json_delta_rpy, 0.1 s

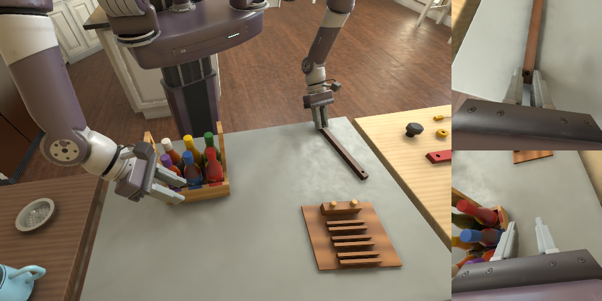R 465 -278 192, 31 56 -77, 88 -47 0, 32. L 381 309 20, 60 -15 -79, -24 -97 0, 18. Base. Camera 755 -290 614, -59 29 -75, 51 86 -7

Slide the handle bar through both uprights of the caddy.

{"left": {"grip": 0.00}}
